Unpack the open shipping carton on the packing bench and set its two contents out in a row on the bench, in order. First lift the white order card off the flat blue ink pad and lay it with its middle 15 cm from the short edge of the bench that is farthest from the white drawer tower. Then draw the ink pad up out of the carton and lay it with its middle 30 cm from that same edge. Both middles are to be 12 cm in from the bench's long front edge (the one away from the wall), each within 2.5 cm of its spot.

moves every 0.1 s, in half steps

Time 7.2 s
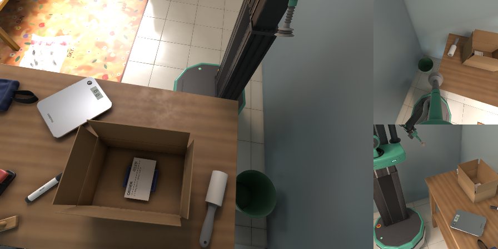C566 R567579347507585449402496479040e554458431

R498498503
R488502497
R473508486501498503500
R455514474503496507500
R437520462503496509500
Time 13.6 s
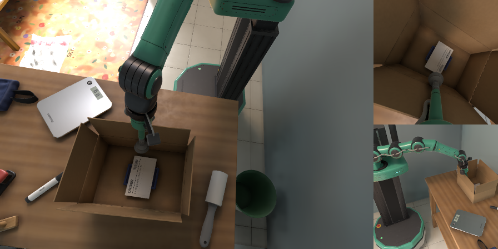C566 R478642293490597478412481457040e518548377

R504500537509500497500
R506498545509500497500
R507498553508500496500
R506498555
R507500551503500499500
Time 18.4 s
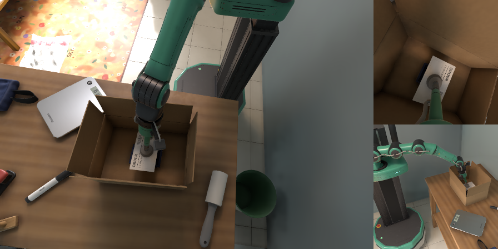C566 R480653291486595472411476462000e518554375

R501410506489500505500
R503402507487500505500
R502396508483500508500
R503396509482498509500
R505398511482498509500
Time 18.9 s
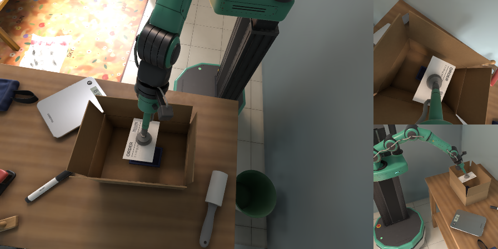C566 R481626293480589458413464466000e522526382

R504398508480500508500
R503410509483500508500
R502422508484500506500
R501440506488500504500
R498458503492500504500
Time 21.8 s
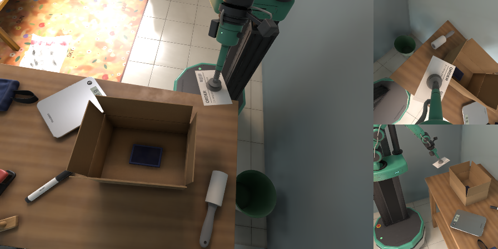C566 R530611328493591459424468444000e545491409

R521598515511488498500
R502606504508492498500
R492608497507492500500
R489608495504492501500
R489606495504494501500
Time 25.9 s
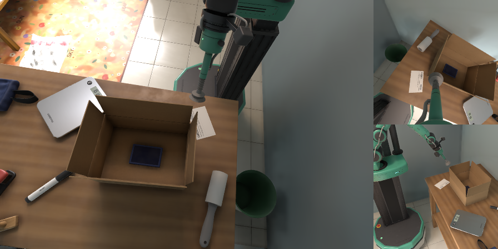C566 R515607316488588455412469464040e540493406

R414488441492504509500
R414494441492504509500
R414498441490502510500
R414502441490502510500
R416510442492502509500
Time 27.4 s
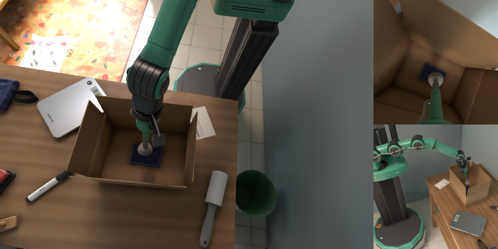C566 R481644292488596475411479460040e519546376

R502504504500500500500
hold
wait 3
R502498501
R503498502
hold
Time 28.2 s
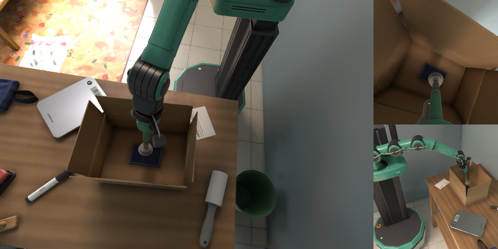C566 R481644292488596475411479461040e519546376

hold
hold
R501514503
R499532504
R500552507
R498558506499502502500
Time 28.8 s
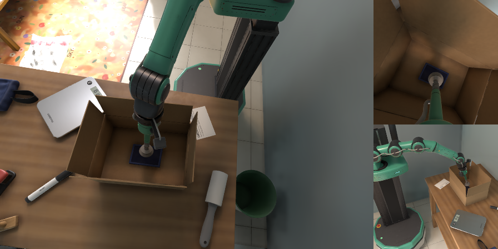C566 R481650292488596475411479461040e519551376

R500558507
R499544504
R499530502
R499520502
R500514500
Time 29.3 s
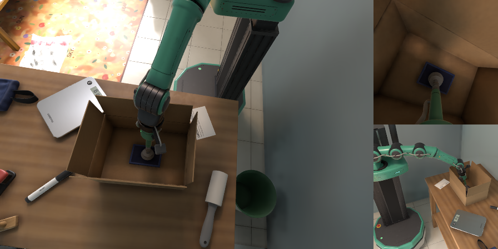C566 R481661292488596475410478461040e519561375

R500514500
R500516500
R500516500
hold
hold
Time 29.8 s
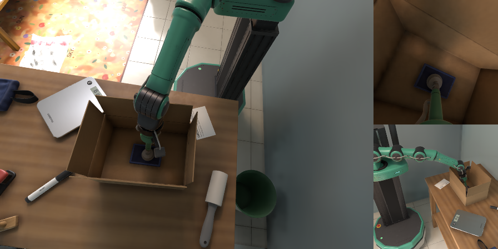C566 R480665291488596475410478461040e519568376

hold
R501502506500500500460
hold
hold
hold
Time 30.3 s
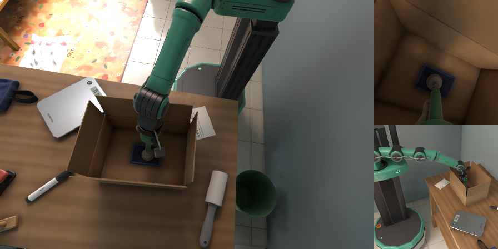C566 R480665291488596475410479461000e519569376

R502500504
hold
hold
hold
hold
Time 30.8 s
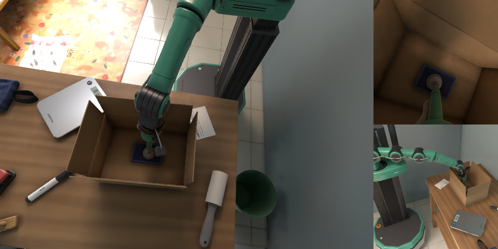C566 R481665292488596476410479461000e519570376

hold
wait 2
R498488496
R497474498
R497462498
R498460499496500502500
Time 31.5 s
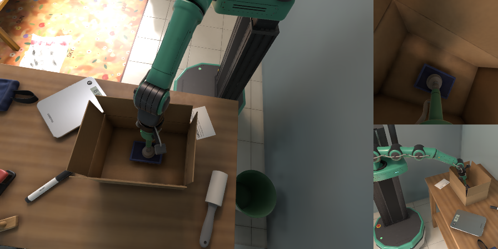C566 R481660292488596476410479461000e519563375

R499444497493500503500
R499428497492500504500
R498412499488500507500
R501404503483500508500
R502398504480500508500
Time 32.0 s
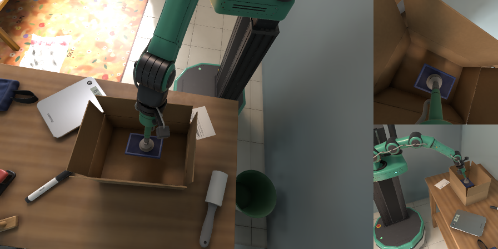C566 R481639293484593467411471464000e520537378

R501400506480500508500
R501400506480500508500
R499402504480500508500
R501410503480500508500
R501424503483498508500
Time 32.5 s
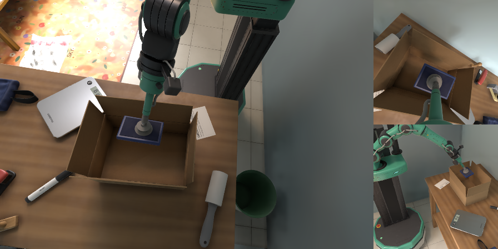C566 R482615295478585453414460469000e525514389

R500442500487498505500
R498462499491500503500
R497484498493500503500
hold
R497502498
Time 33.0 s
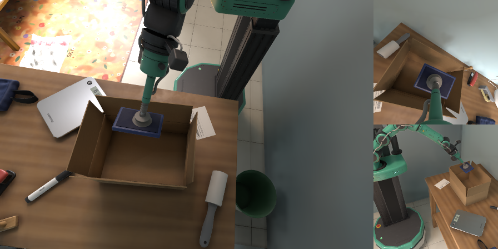C566 R482603296475580445415455472000e527508394

hold
hold
hold
R496502495
R496504492
R495504494
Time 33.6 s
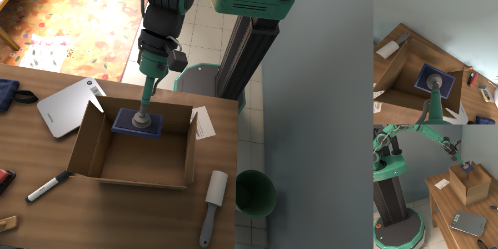C566 R482603295475580445415455472000e527508393

hold
R497502498
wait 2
R501502513499498502500
R506502533503496502500
R514500558507492505500
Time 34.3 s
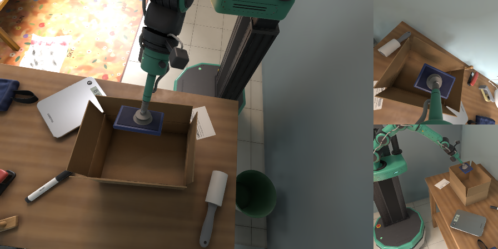C566 R483604299476581446416455470000e527506395

R519500578511488505500
R525504595514486505500
R526508600515486506500
R526524597517484504500
R523544591519484501500
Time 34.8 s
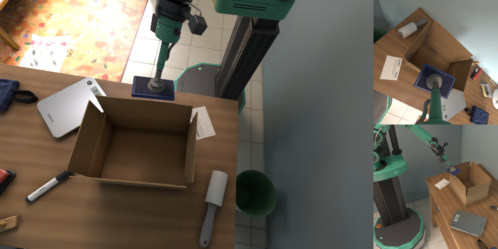C566 R490606324478586454423456454000e531495408

R518570570518484498500
R511590548517484497500
R505604525513486495500
R499608504510490492500
R497608493508490491500
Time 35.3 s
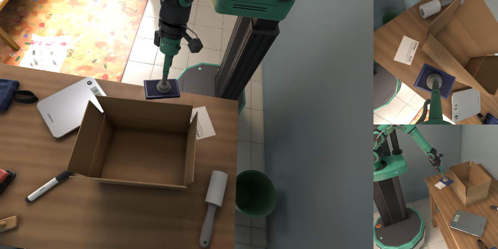C566 R493630336487593466428468438000e525504401

R498608489506490492500
R499604487506492492500
R499598487505494493500
R496578488503494495500
R496560492501494496500
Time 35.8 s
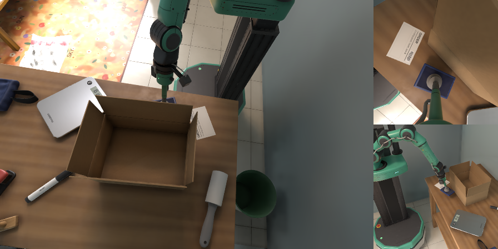C566 R492655334496596473431478431000e516524389

R497542493499498497500
R498534496498500499500
R498528496
R498526499
R498516496
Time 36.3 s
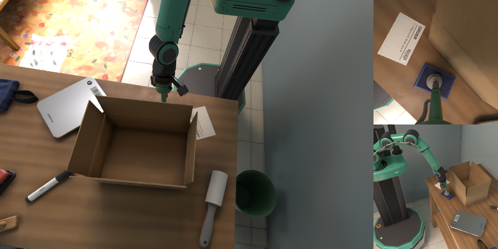C566 R492666333498596474432479430000e514532386

hold
R502510501
hold
R502510501502500497530
hold
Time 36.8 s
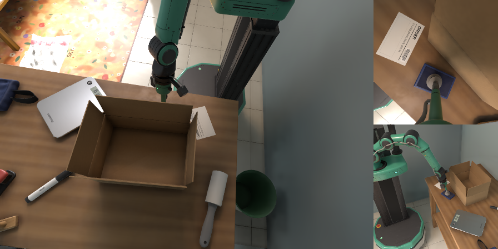C566 R492666333498597474432480430000e514533386

hold
hold
hold
hold
hold
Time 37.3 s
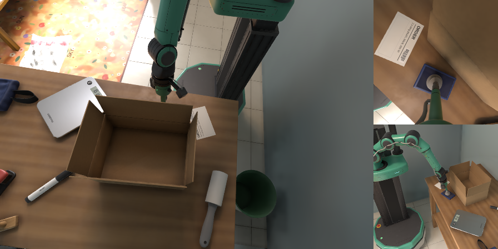C566 R492667332499597474432481430040e514533386

hold
hold
R502490504500500500500
R499476502499500502500
R491466496495500507500
R481464489493500510500
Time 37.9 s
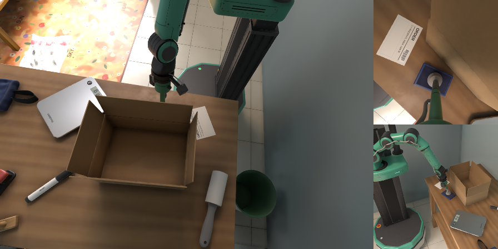C566 R490662331496596473432477430040e515530387

R471468482493502514500
R464476478490502518500
R467484480490502518500
R474486485493502514500
R481490485493502510500
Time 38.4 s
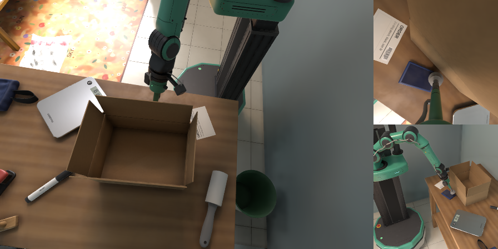C566 R482657326482592466435463433040e516527387

R487494484495500507500
R493498485498500503500
R495498482
R496498481
R495496475
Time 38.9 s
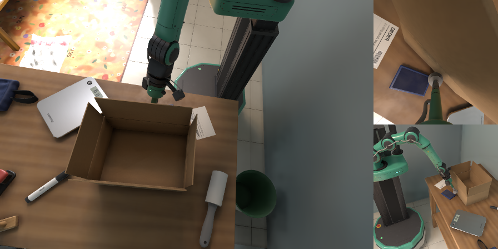C566 R481656320481591465436461434040e516528385

R495498468
R495498458498500499500
R497498452
R497498452496500499500
R496498463
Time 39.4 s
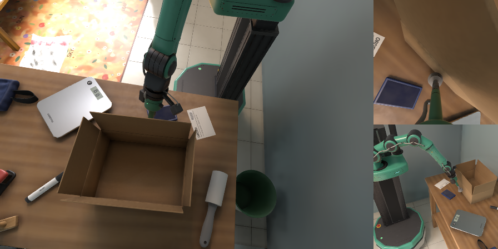C566 R480657308481591463435460435040e517534382

R496498473497500501500
hold
hold
hold
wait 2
R502496504
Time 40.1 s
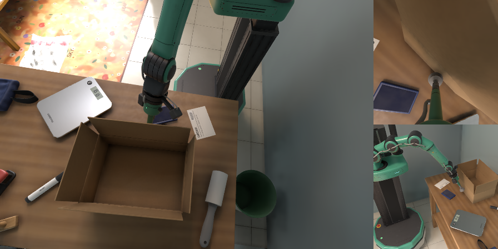C566 R479656306481591462436460435040e517536381

R504496505
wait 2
R501498503
hold
R501494506
R503484509
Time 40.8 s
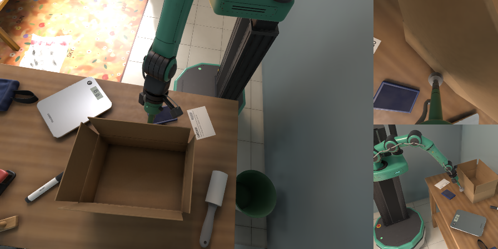C566 R480656306481591462436460435040e517535381

R505470513
R508460517
R510454521
R514448526
R516440530
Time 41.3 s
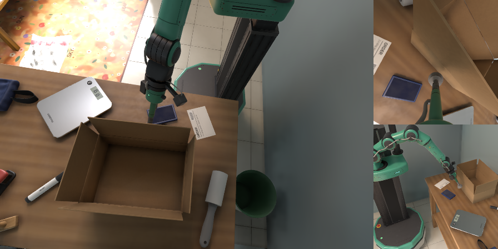C566 R482645311481590462436459435040e519524385

R518428537503500499500
R519422540
R518426537
R516442530
R511458522503500499500
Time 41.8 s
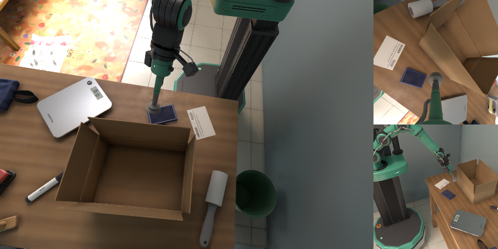C566 R487627320481591463436460435040e525508395

R507472515
R503486507
R502496504
hold
hold
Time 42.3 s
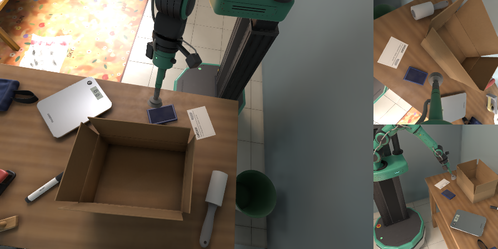C566 R488623322481591464436461434040e526505398

hold
hold
hold
hold
hold
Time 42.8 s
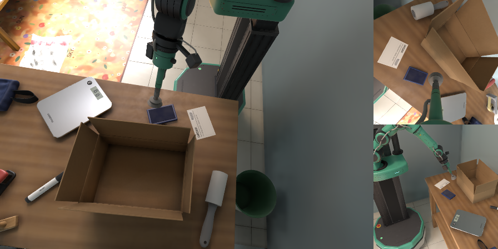C566 R488624322481591464436461434040e526505398

done
